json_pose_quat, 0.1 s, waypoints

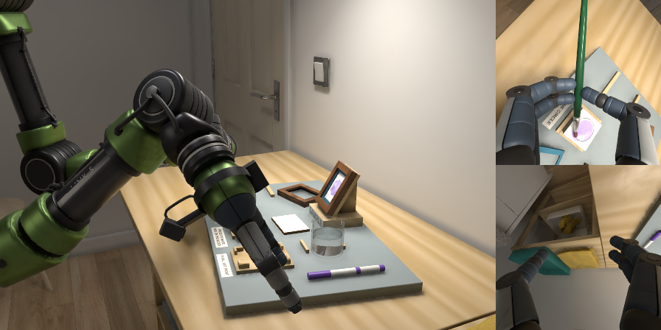R 502 -349 1022, 48 -14 -87, 4 99 -14, 92, tips 0 -55 145, 12 54 146, -12 54 146. L 476 227 934, -16 59 -79, 77 58 28, 6, tips 0 12 129, 12 -12 131, -12 -11 130. Base. Camera 384 -812 1310, 17 94 -30, 98 -18 -2
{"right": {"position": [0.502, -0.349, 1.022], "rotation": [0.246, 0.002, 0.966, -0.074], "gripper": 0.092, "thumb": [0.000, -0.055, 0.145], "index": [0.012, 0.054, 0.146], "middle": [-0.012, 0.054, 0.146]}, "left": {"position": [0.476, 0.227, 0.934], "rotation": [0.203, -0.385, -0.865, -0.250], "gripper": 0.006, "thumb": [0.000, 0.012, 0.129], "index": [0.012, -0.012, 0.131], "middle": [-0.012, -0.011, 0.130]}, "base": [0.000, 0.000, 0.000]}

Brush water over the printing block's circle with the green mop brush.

{"right": {"rotation": [0.247, 0.002, 0.966, -0.074], "thumb": [0.000, -0.055, 0.146]}, "left": {"position": [0.494, 0.253, 0.934], "rotation": [0.208, -0.390, -0.862, -0.247], "gripper": 0.000, "thumb": [0.000, 0.009, 0.128], "index": [0.012, -0.008, 0.129], "middle": [-0.012, -0.008, 0.129]}}
